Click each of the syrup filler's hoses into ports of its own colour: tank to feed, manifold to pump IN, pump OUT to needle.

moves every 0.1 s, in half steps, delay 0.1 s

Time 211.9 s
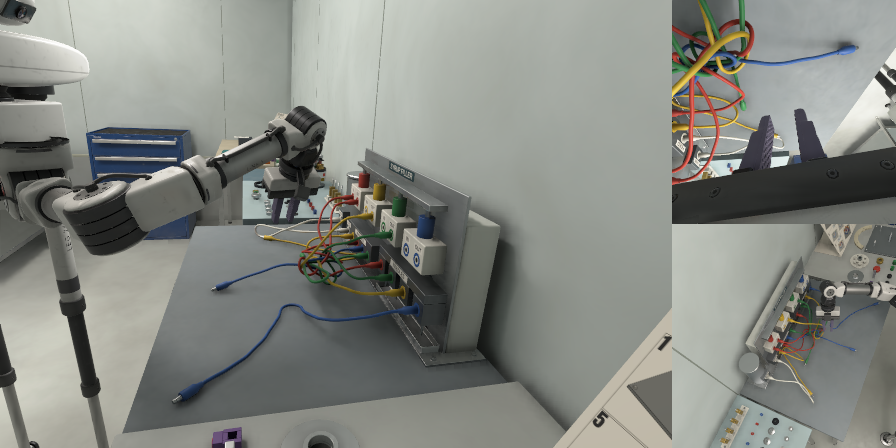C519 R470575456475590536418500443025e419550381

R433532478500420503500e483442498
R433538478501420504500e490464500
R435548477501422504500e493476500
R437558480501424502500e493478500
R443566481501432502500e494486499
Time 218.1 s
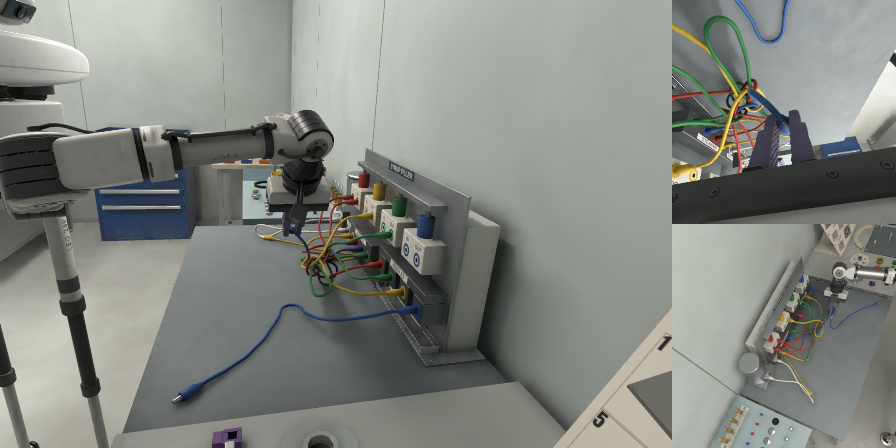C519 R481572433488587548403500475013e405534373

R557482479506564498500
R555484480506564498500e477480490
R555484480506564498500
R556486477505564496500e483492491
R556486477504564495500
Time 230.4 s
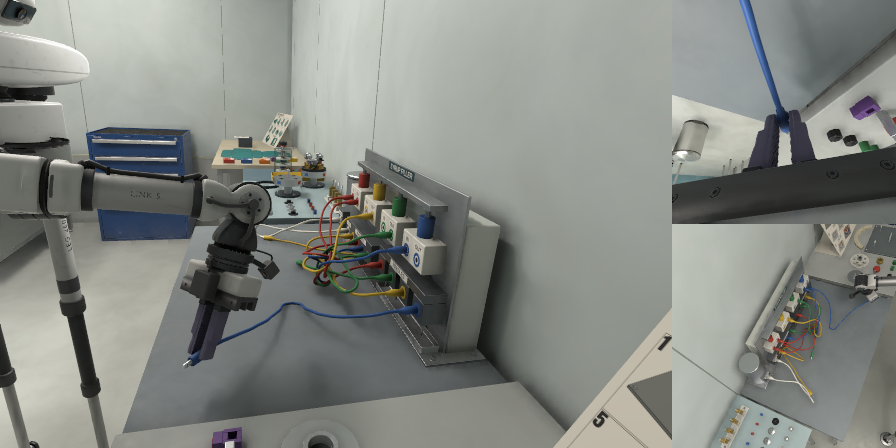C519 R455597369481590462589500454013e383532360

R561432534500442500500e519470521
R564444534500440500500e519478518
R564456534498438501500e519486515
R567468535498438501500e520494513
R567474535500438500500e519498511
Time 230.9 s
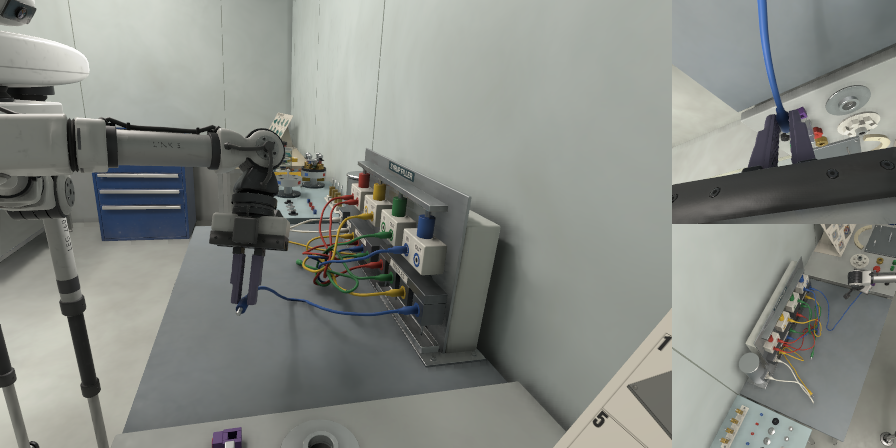C519 R471580377501590456600500503013e388525365

R565478536500438500500e516502508
R565478536500438500500e518522501
R566478537500436500500e523536497
R567480535500438500500
R567478535499438498500
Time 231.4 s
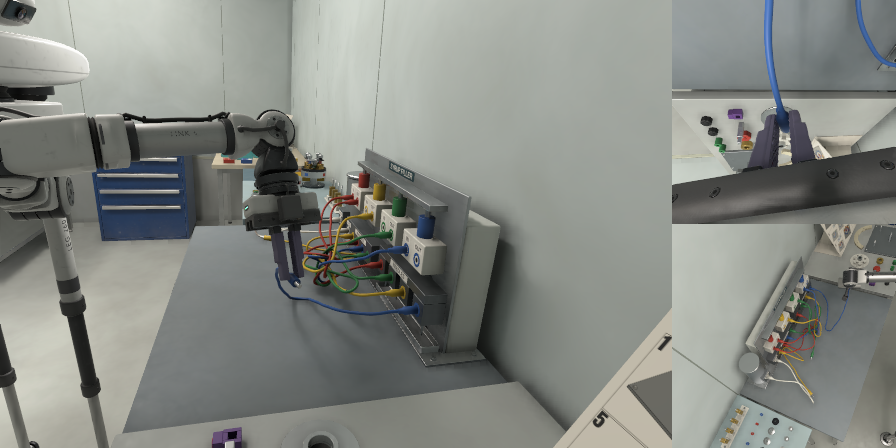C519 R488574386525590463583500555013e393529366

R565478536499438498500
R565478536502436499500e523514510
R565478536502436499500e525512513
R565478536502438499500e531514517
R565482536499438498500
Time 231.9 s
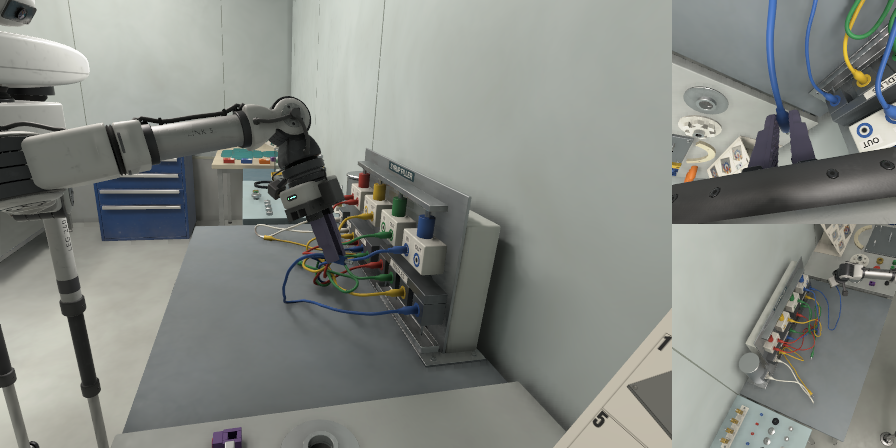C519 R505568395542589482541500591013e400533369

R564490534499440498500
R561498534500444497500
R553506530502452499500
R547514525500462500500
R538522516499472498500e527514522
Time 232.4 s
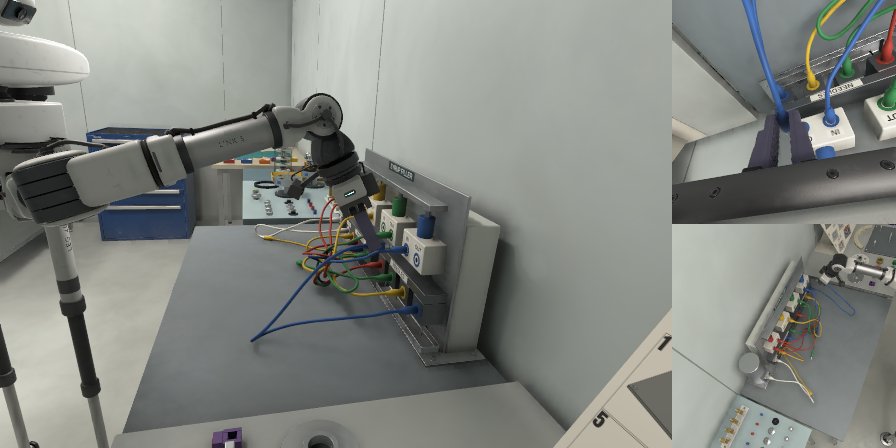C519 R520567404547588504492499600013e410539375

R530526513499482498500
R519524505
R512522503500498500500
R507514502
R504508502
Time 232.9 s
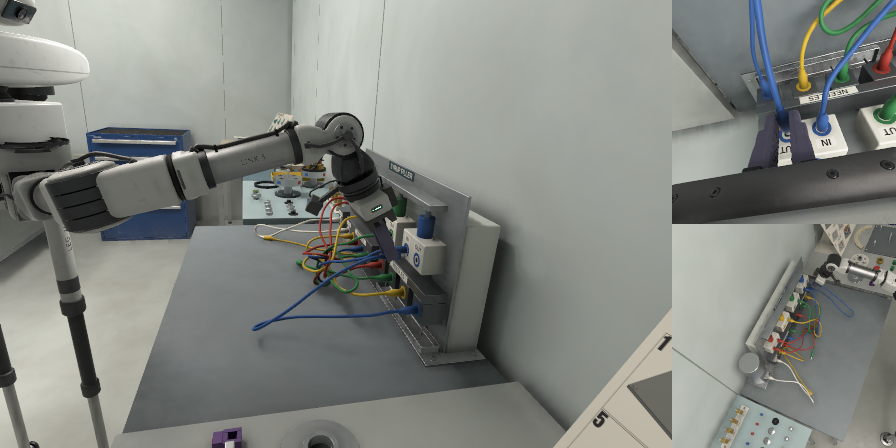C519 R527573407546588510478500597013e416543380

R503504500
hold
hold
hold
hold
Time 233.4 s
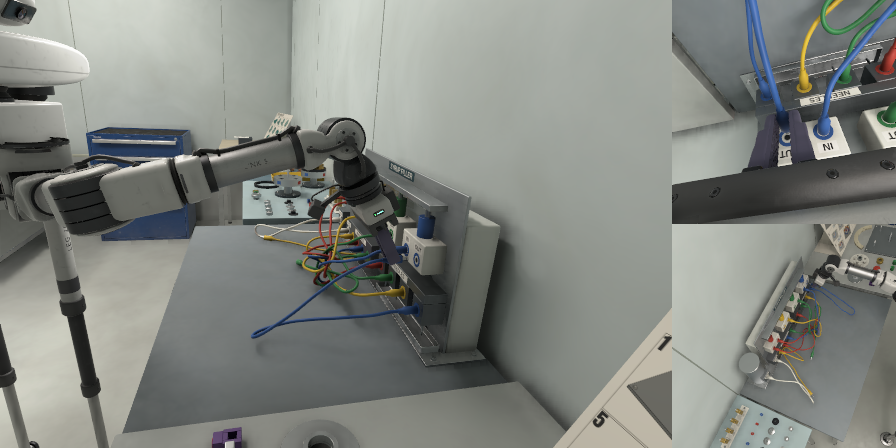C519 R528574407546588510478500597013e416544380

hold
hold
hold
hold
R502498499
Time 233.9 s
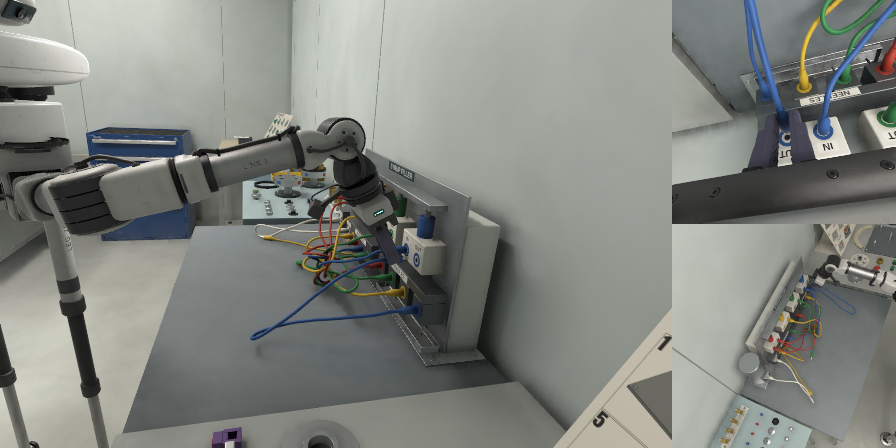C519 R528574407546588510478500597013e416544380

R506498495500500503500
R508498494
R509498498500498503500
R510500500
R510500503500500500500
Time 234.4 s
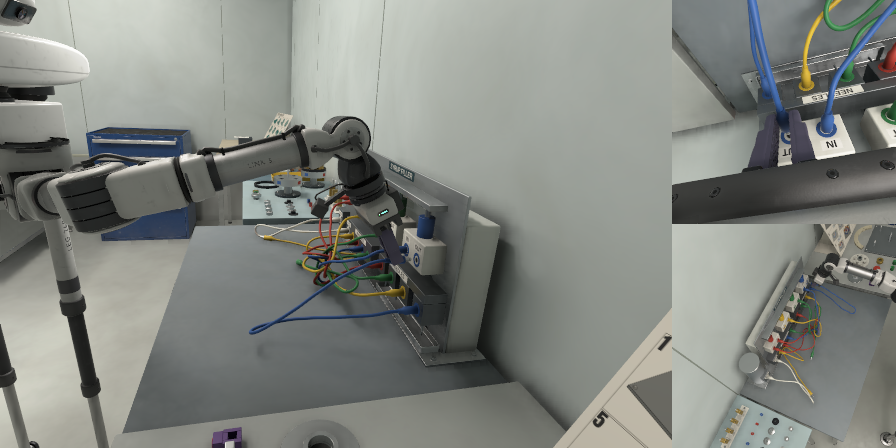C519 R529574406544589510477500597013e418543382

R511502504
R510502503
R511502501
R511502501
R512502503500500497500
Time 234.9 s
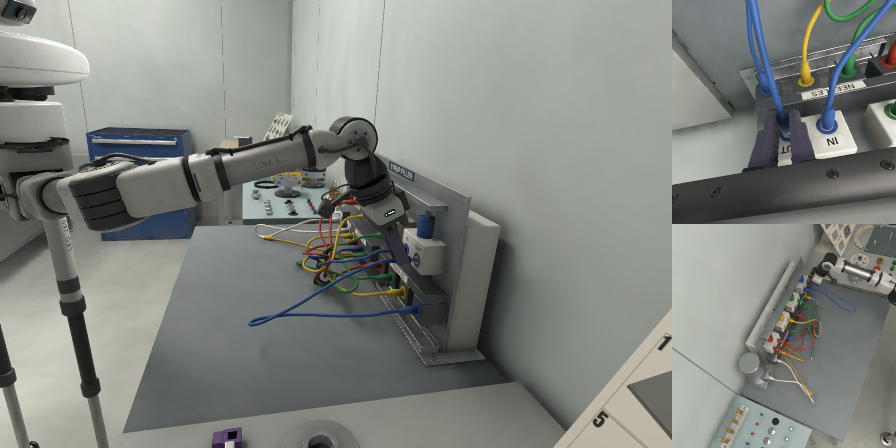C519 R532574406544589510477500597013e420544385

R512500503
R514498502
R517498502502500496500
R518498504
R521498504500502493500
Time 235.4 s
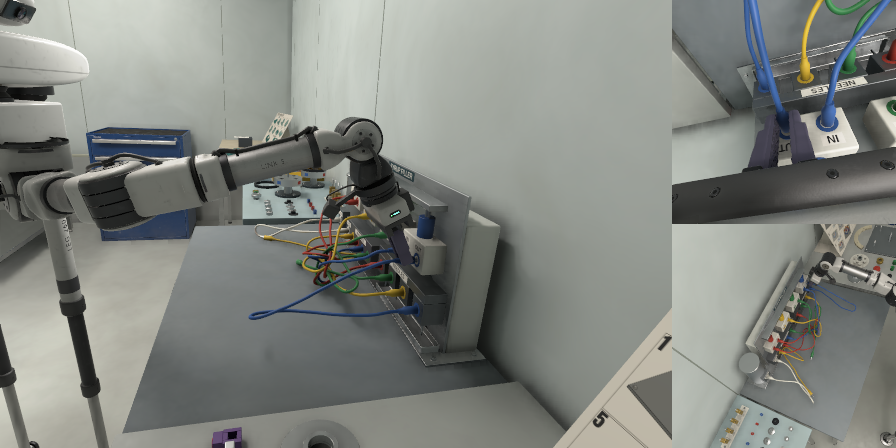C519 R534574407544589511477500597013e422544387

R525498506501502492500
R528498507
R530496507501500489500
R530496507500502487500
R533496507502502486500
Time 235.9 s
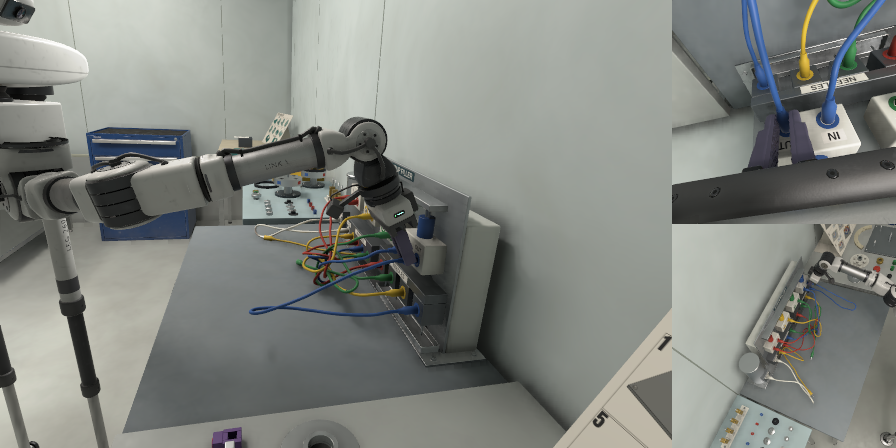C519 R535575407544589511477499597013e423544389

R503504500500500500500
hold
hold
hold
hold
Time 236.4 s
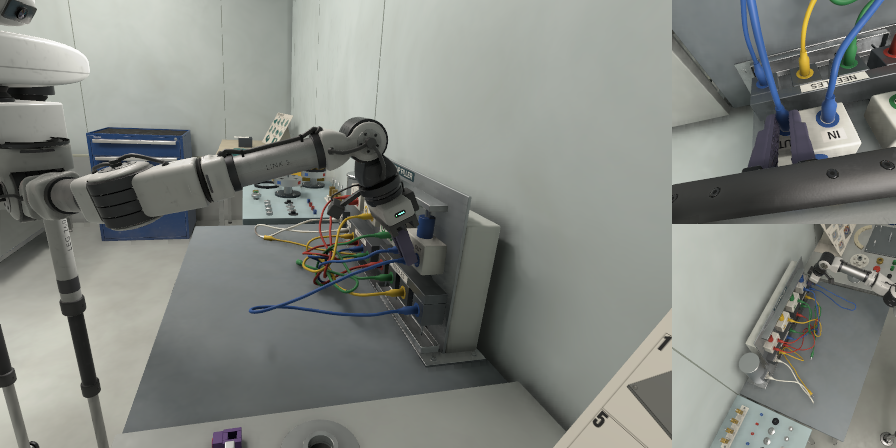C519 R536574407544589511477499597013e423544389

hold
R497504500499500506500
R494504499499500508500
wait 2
R500500500500500500500
hold
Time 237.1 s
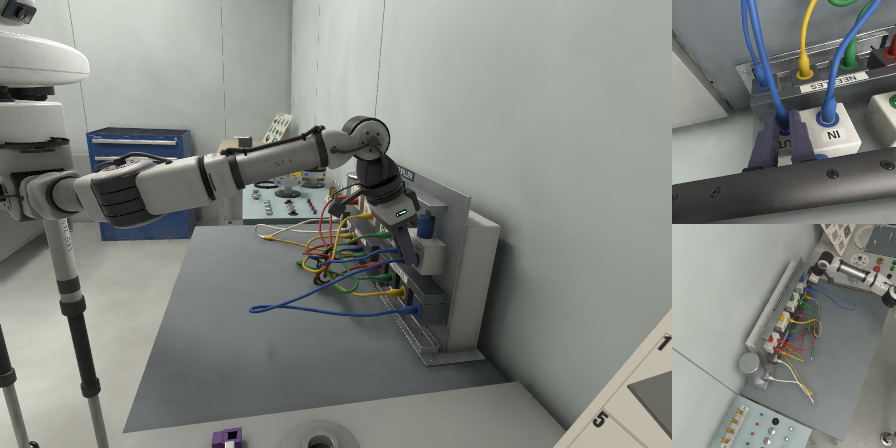C519 R536574407543590511477499597013e424544390

hold
hold
R499500498500500500512
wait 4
R496498501500500503500
R490494497498500504500
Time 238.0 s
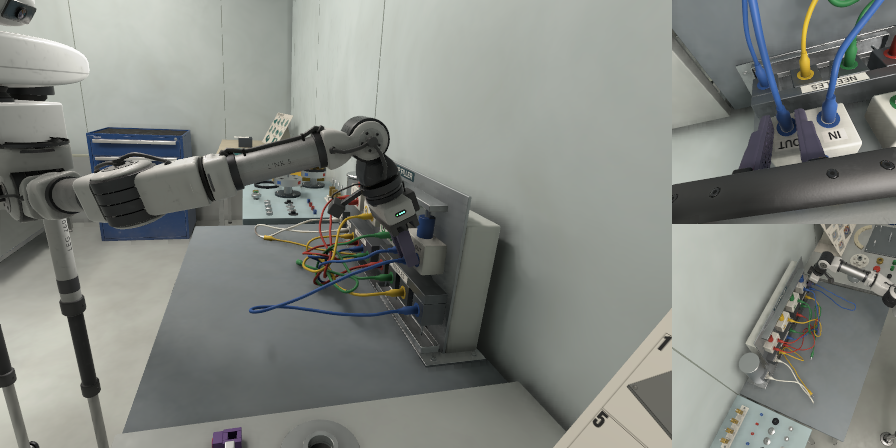C519 R536575407543590511477499597025e424544390

R484484499498498504500
R481476505500494503500
R473470518498486501500
R463468534497478500500
R451470550496466501500
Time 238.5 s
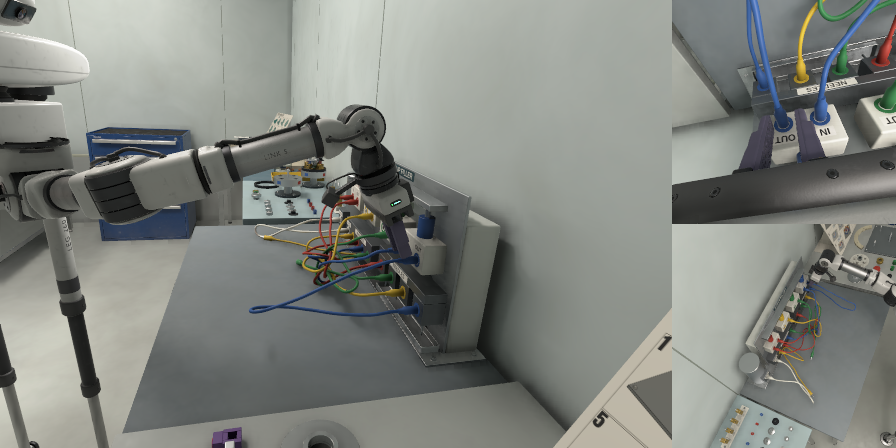C519 R531570408540591511473500596025e422542388

R441476568494456502500e481490479
R434486585491444502500e484494482
R429496598491436502500e489502486
R425502606492432499500e494510489
R424506608493432498500e502514496
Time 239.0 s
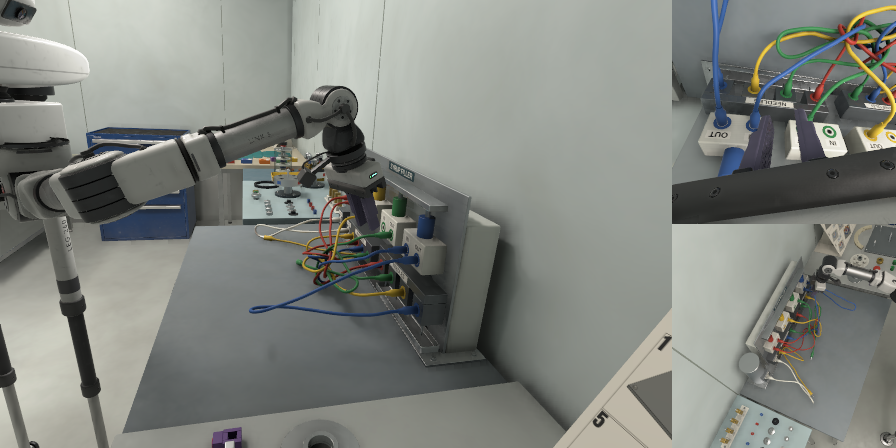C519 R516564427533592521436506577025e418540383

R425510610493430498500e503518500
R427514609494430495500e509518506
R426524604495432494500e514524509
R430532599496436495500e517530512
R434546591498440494500e518538514
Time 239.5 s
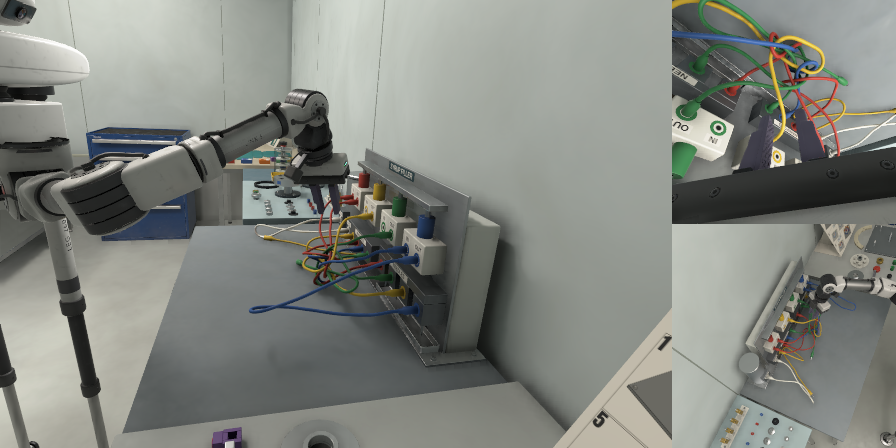C519 R497567455522592532404514526025e419545383

R440562583498446494500e513540510
R448578573498452494500e512546509
R454588565501458494500e512556509
R460590553502466496500e510556507
R469586542500472497500e505552506
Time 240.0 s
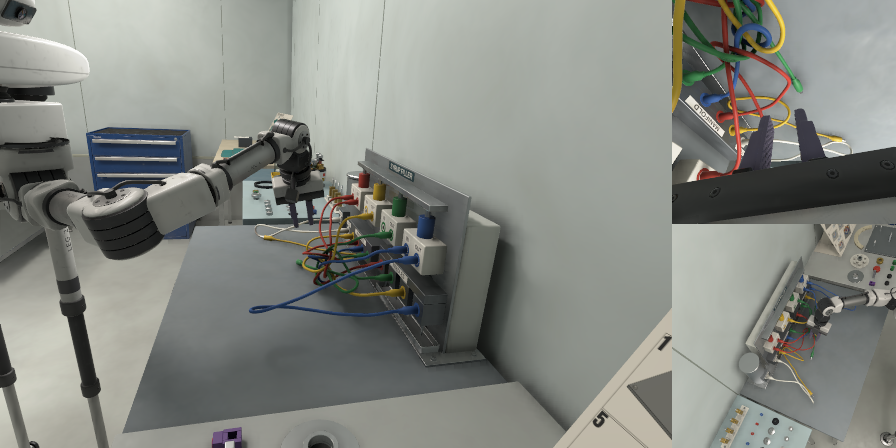C519 R482583476511592537404520480025e423556386

R477572530500480497500e502544506
R484556522502486499500e502536506
R490538513502492499500e501522504
R495526504500496500500e499514498
R500508500
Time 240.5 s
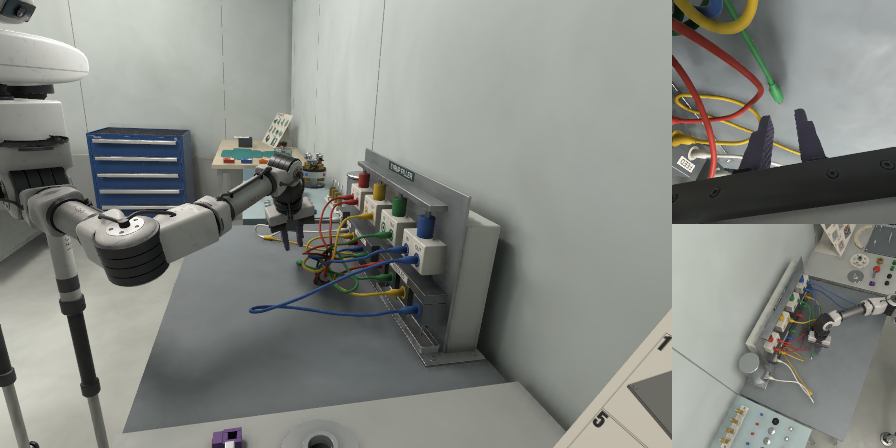C519 R476601484507592540409522464025e423567387

hold
hold
hold
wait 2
R502506503500498500496
R503512508
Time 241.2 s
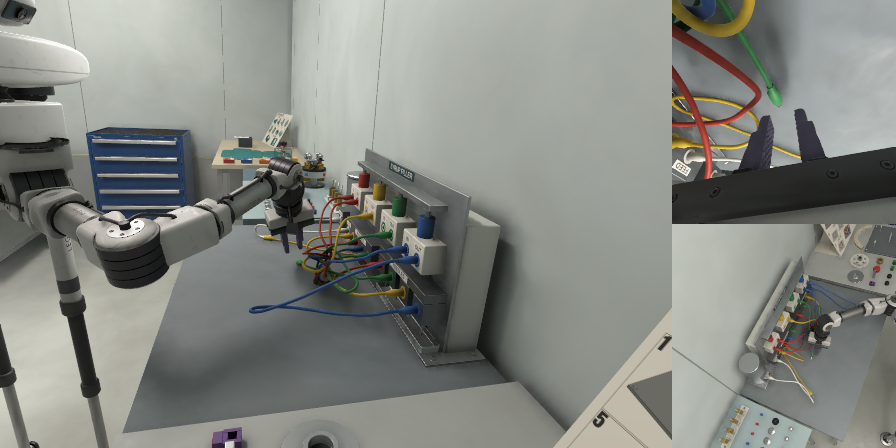C519 R476602484506592540410522463025e423567387

R505522514500498497500
R508528517502498496500
R508532517503496498500
R509530511
R506528508
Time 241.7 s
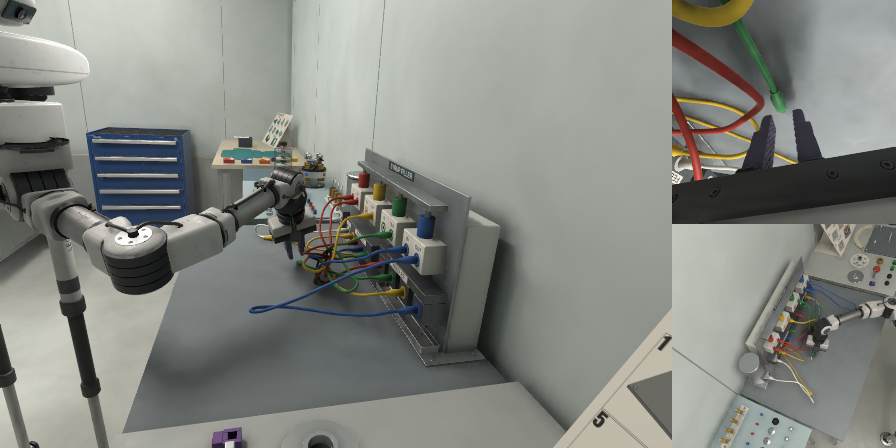C519 R478608487507591541411524461021e424570389

R505522504
R504516502
R504512499
R502506496
R504504492
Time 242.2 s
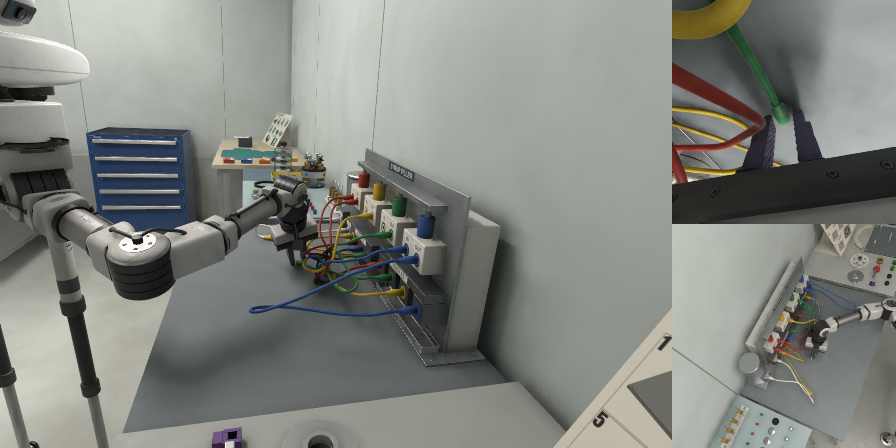C519 R479613488507591541411524461021e425573390

R505504486
R507504482
R507504482
R506504485e494490489
Re497490492
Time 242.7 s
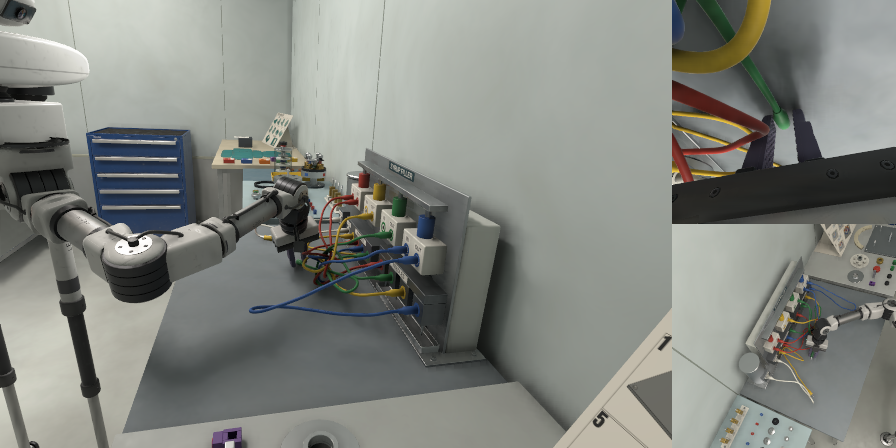C519 R479613486507591542411524461021e424574389

R504504492499500498479
R505504496
R506502495
hold
R504502499
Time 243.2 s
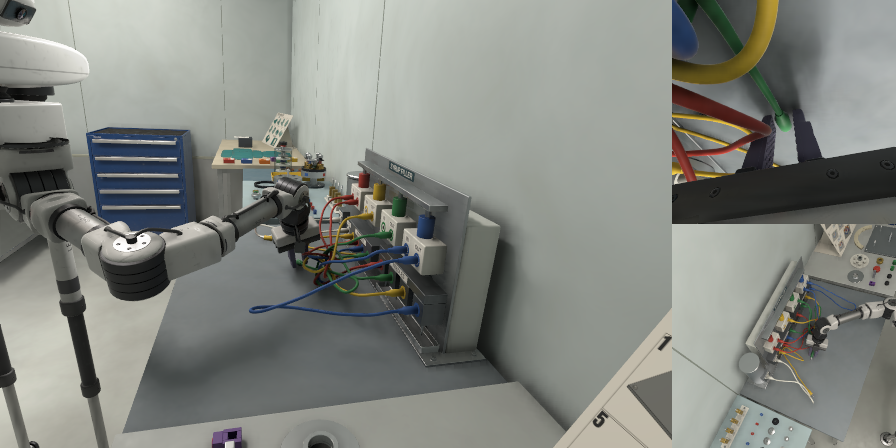C519 R480613485507591542411525461017e423573388

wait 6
R501502502
hold
hold
R500496500
R500488500
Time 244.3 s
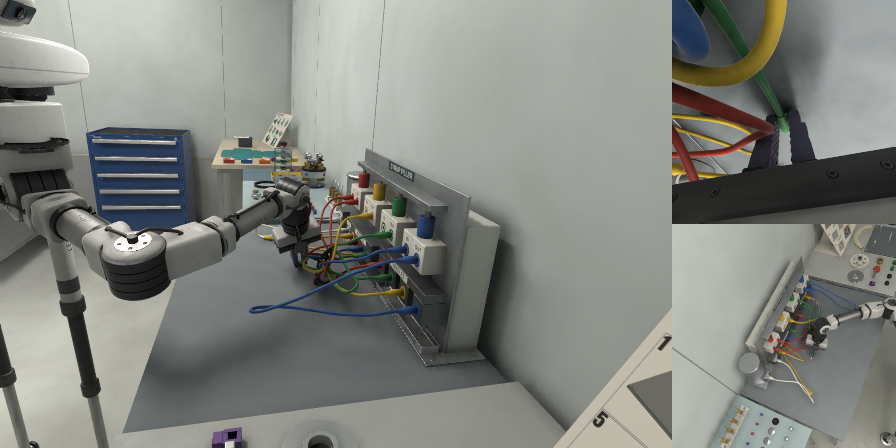C519 R481613485507591541411525461013e424573389

R502472499500504500500
R505456496500508500500
R510436490500514503500
R515420483502524506500
R525404476505536506500e498444491
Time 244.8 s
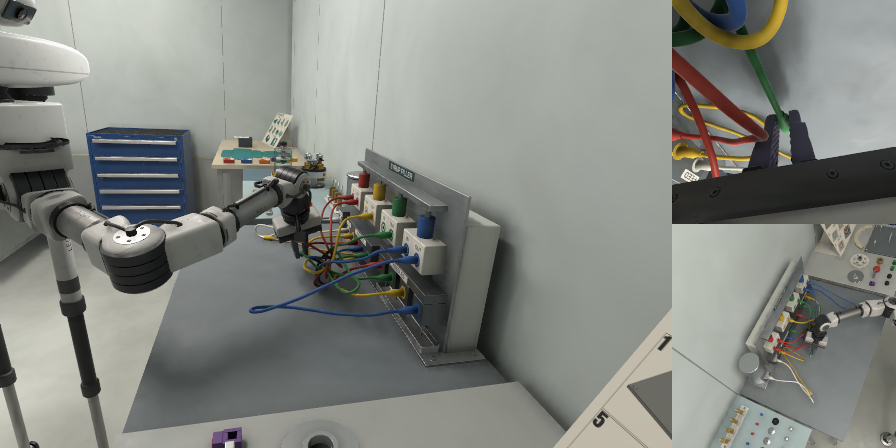C519 R482604484509591541409524466013e424569389

R530396470506544508500
R536392465506552508500
R539396462509556508500
R540410460509560506500e491448492
R540426460511560504500e485448487
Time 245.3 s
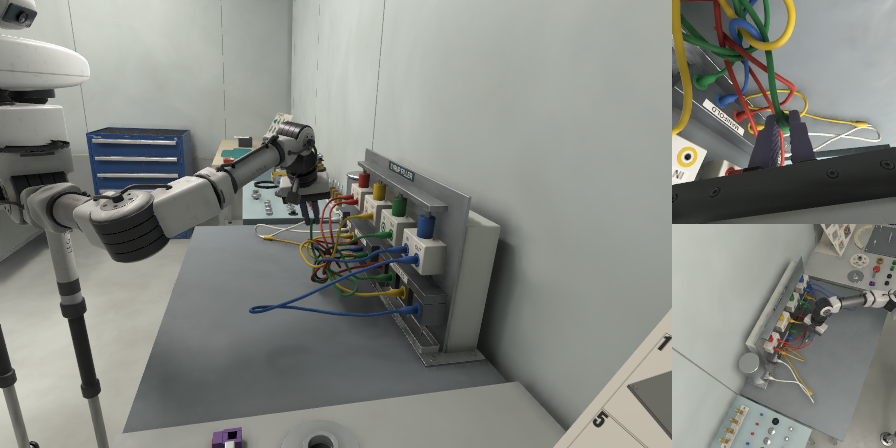C519 R490578476518589541402518506013e423555387

R541444458511558504500
R541462458512558503500
R541476458511558501500
R538486458512558499500
R540494460512558499500e489486489
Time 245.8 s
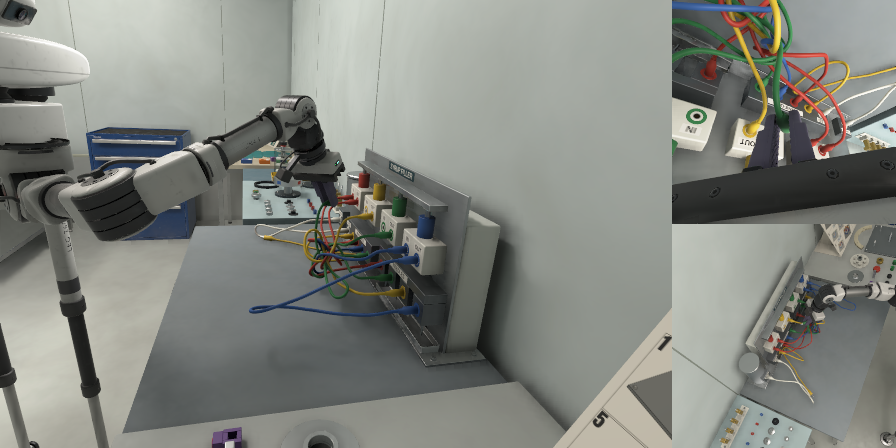C519 R500565465535586536418510556013e420546384

R541498458513558497500e489486489
R541502458512556496500
R538510461511554494500
R536518468508546494500
R532524473506538495500
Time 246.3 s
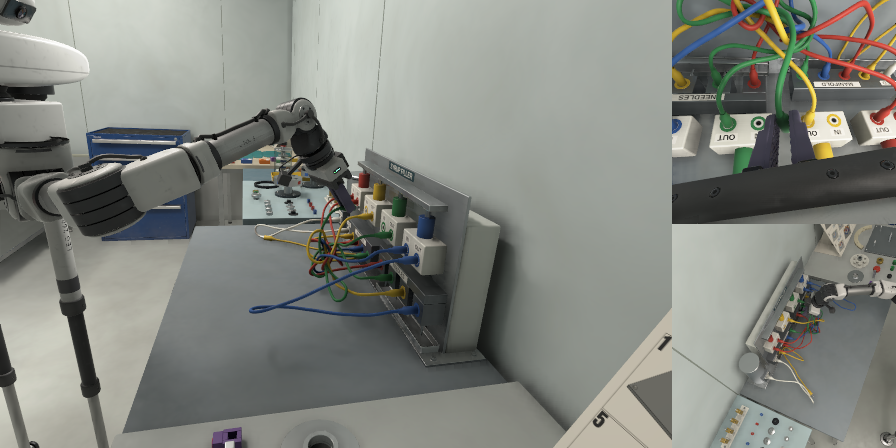C519 R511565455553582523456503590013e418544382

R528528481503526498500
R524530489502518499500e504504505
R518528497500510497500
R513522500
R508514501
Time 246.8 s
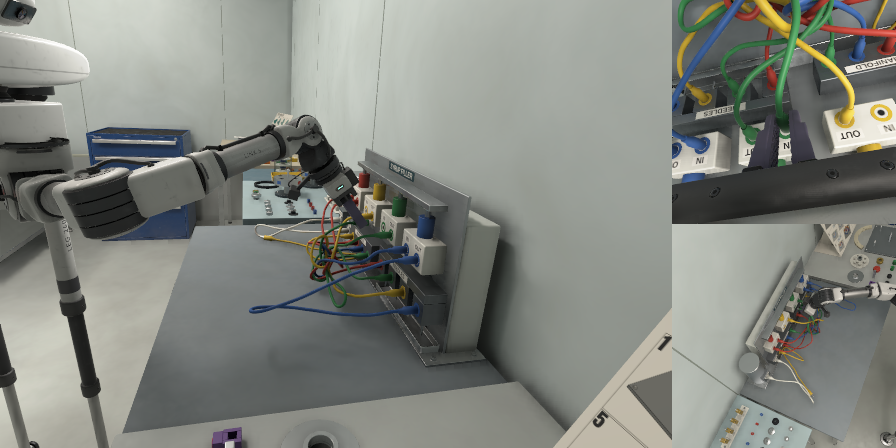C519 R517572451559580513477500597013e419546383

R506510501
hold
hold
hold
R502500499
R505498496500500503500
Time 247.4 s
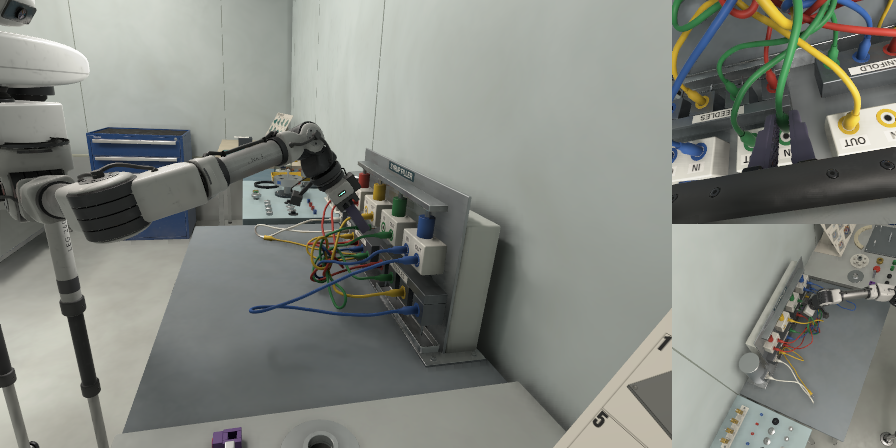C519 R519575451559579513477501597013e419547383

R505496494
R505494494500500503500
R506496495
R510498500
R511500501
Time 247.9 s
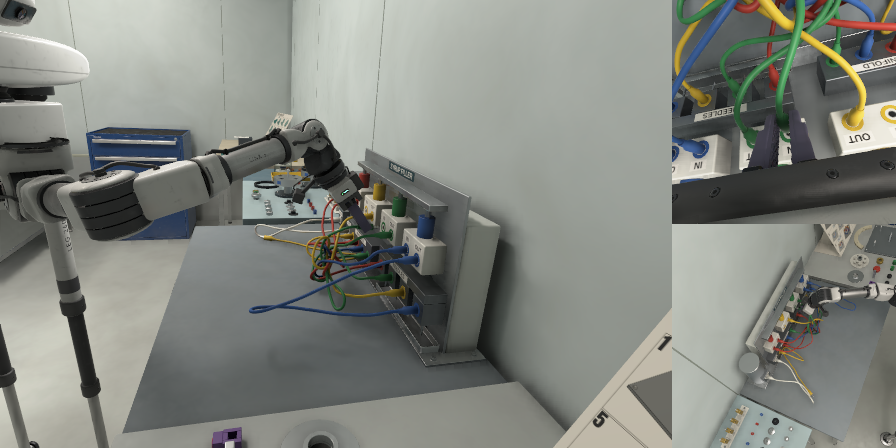C519 R520574450558581513477500597013e420547384

R510500503
R510502503
R511502501
R511504501
R511502501
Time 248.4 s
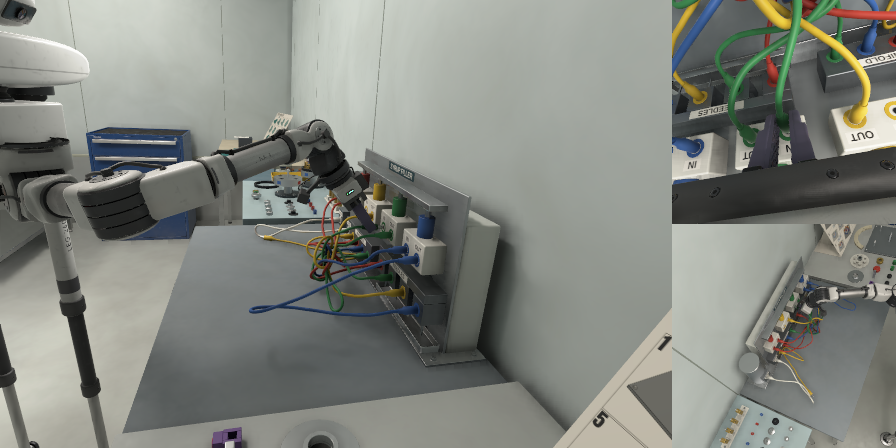C519 R522574450558581513477500597013e422547386

R511502504500500497500
R512500503
R515500503
R518500504502498496500
R518498504
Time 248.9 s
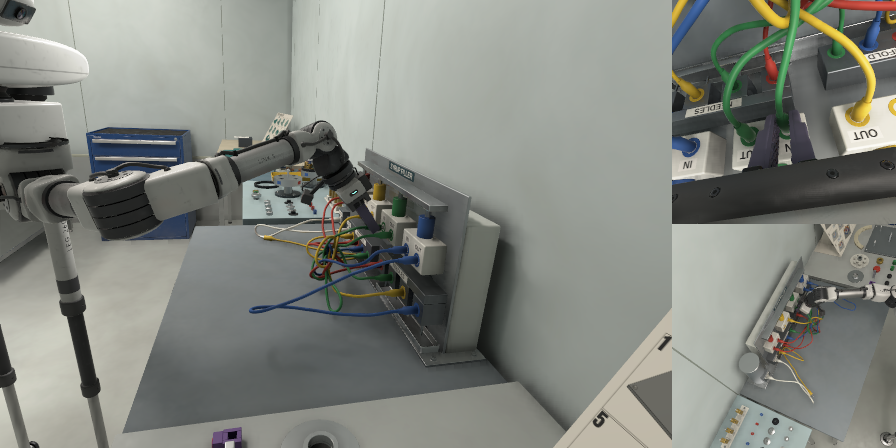C519 R524574451558581513478500597013e423548387

R524498505501500494500
R526498505
R529498505501500492500
R526498505503500490500e504500505
R530498507501500489500e505502506
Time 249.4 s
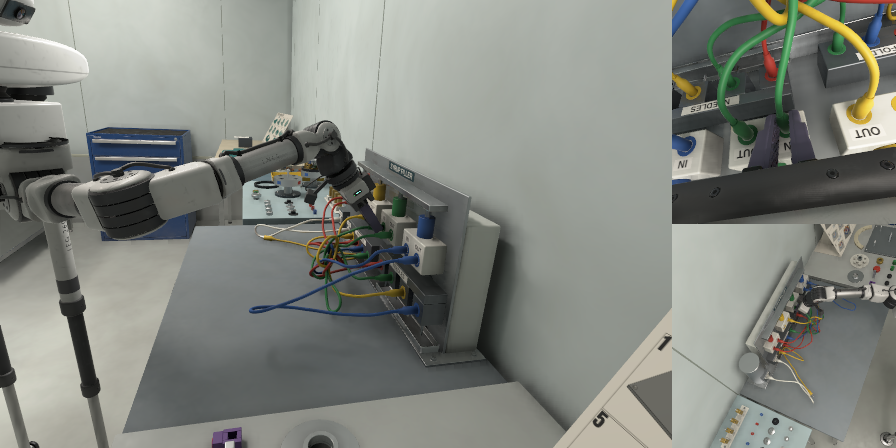C519 R526574451558581513477500597013e424548389

R536498508503500488500e505504506
R503504500500500500500
hold
hold
hold
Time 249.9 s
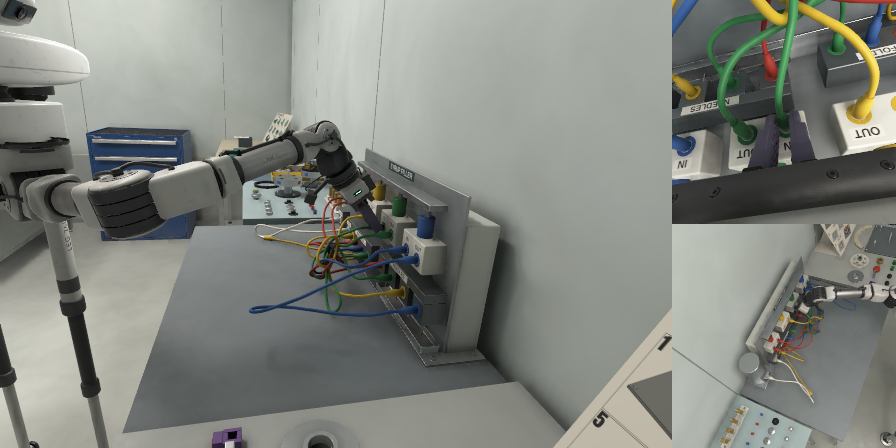C519 R526574451558581513477500597013e423547388

hold
hold
R501504502498500504500
R498504501498500507500
hold
R498504501499500506500
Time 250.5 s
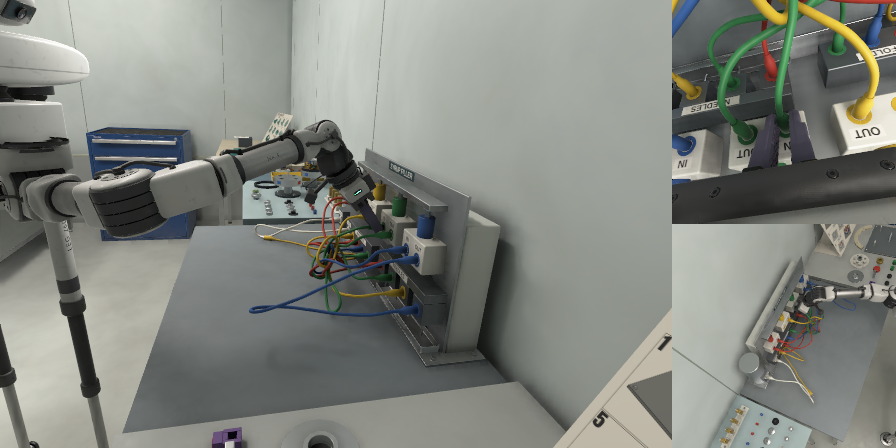C519 R526574451557581513477501597013e424547389

hold
hold
R500500500500500500500
hold
hold
hold
R500500500500500500512
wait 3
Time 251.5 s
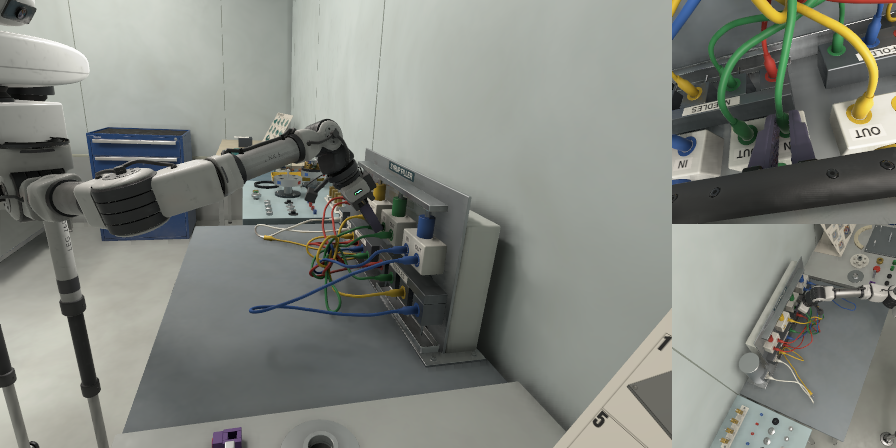C519 R526574451556582512478500598013e424547389

hold
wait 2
R497498500
R492496499500498503500
R484488499500496503500
R478478501500494503503
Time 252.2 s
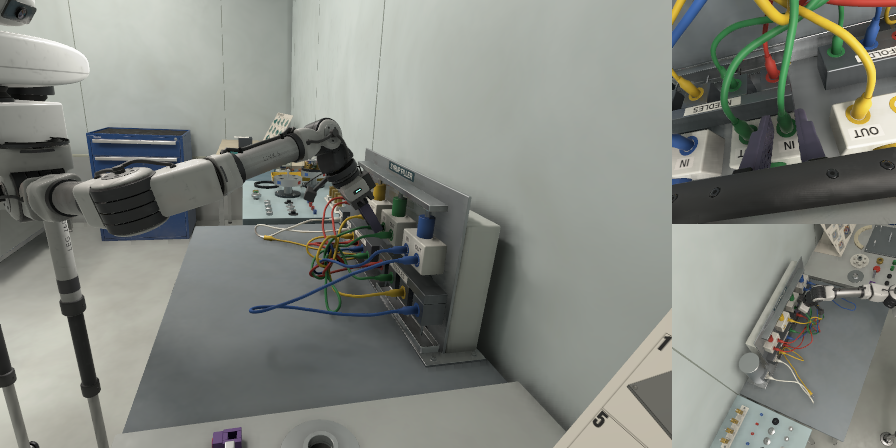C519 R525574451555583513477500597025e424547389

R469470512501484502500
R458466524501474502500
R448470537500460503500
R441476551498448504500e494500492
R436484564498434504500e502510499
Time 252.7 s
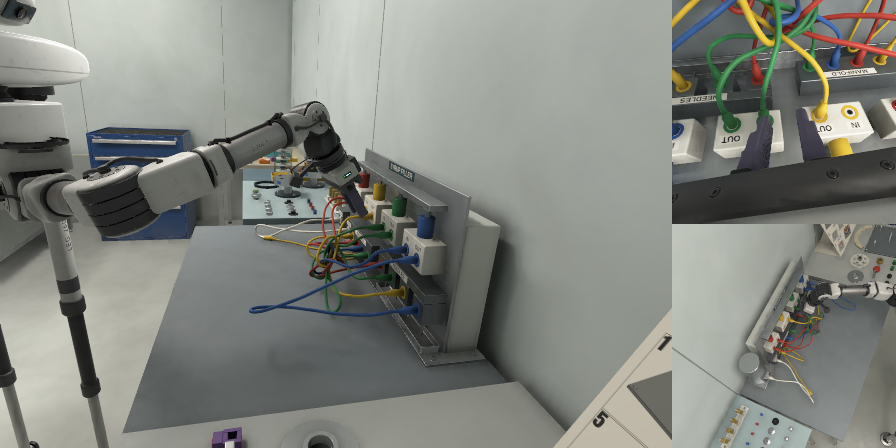C519 R514566457549583525455500590028e421546386

R430490574499426506500e509516508
R427498579499422506500e515520516
R428502580498420504500
R430504579497420502500
R430508579497420502500
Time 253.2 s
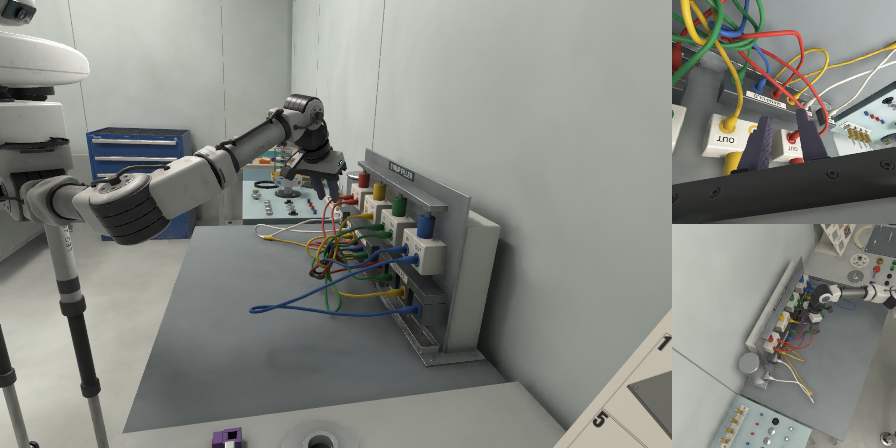C519 R496564476522585548410499543028e424549389

R428510578497420502500e533514553
R428512578497420502500e532508561
R427514579497422502500e534506570
R428518578497422500500e534510577
R431516578499422498500e530502578
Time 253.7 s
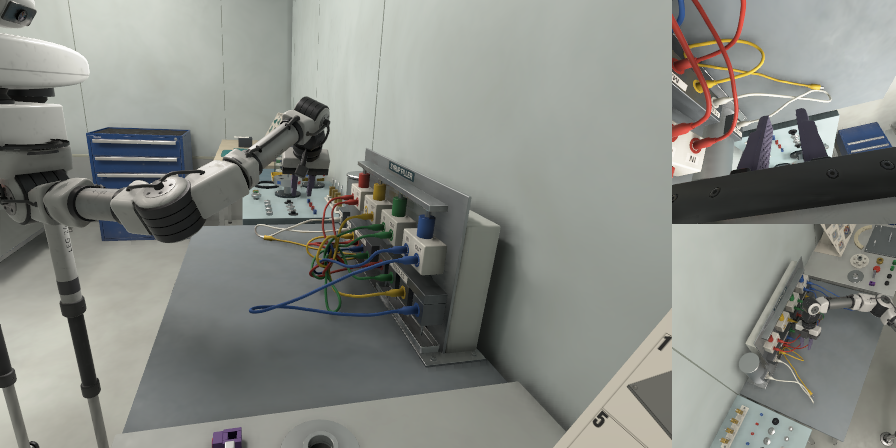C519 R478568496486587548404499474028e432554403

R432528575497424500500
R435542570496428498500
R440556566498432497500e516512573
R445570560499440498500e509508558
R451580555499446498500e507516555
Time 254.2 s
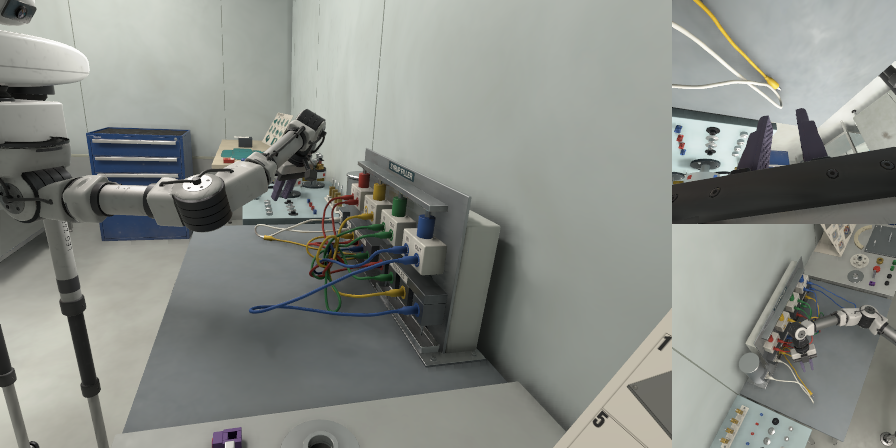C519 R461578515462588528439499420028e439556424

R460586546499454498500e506530551
R466586538499462498500
R473574528502472499500
R480558520502478499500
R489538511500486500500
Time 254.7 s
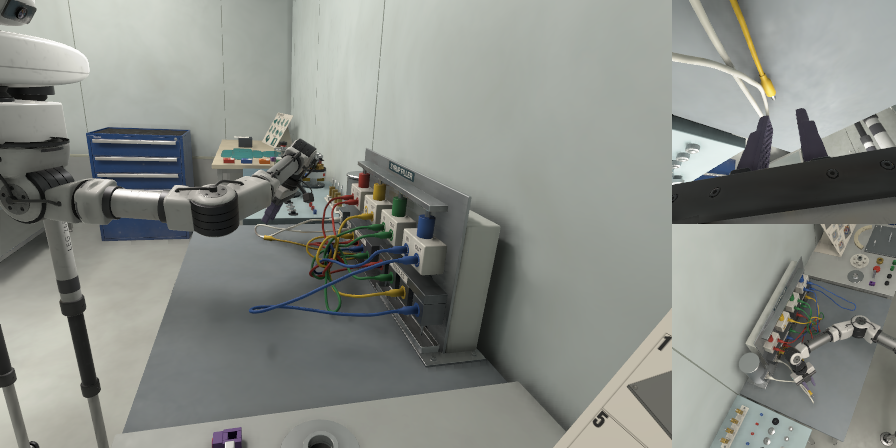C519 R451599525456589513471500404028e440563436

R495522506e499504506
R500510503
R500502500
hold
hold
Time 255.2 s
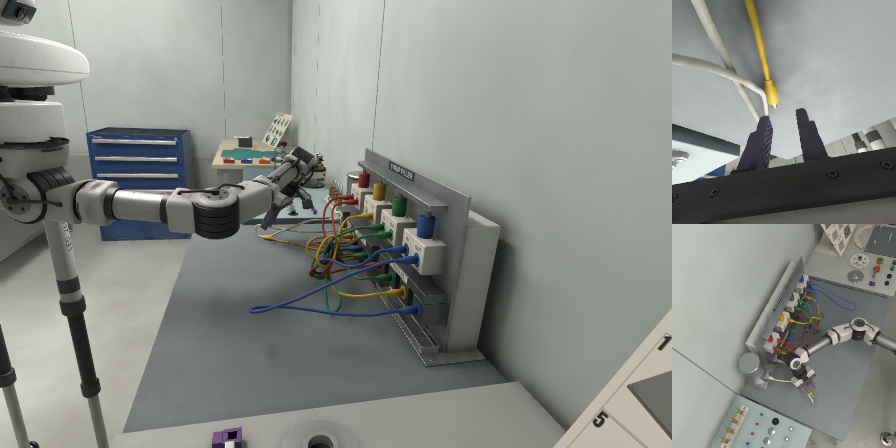C519 R450603526455589511475500403028e440565439

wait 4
R500500497
hold
hold
hold
R500500500490502500500
